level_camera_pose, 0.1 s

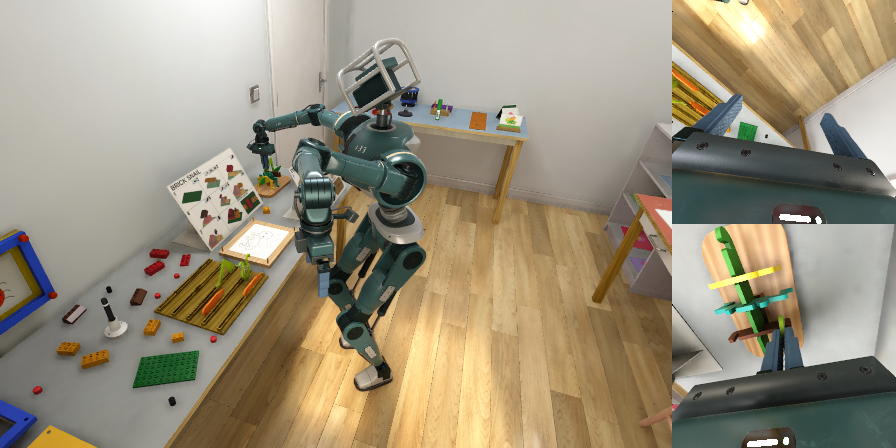R -340 841 1817, 6 100 -2, -92 6 38, 5. L -28 569 662, 0 100 0, 27 0 -96, 110. Base. Camera 932, 2 55 84, 100 -3 0
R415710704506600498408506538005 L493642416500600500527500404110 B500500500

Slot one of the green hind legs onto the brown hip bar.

R415711704506600498408506538000
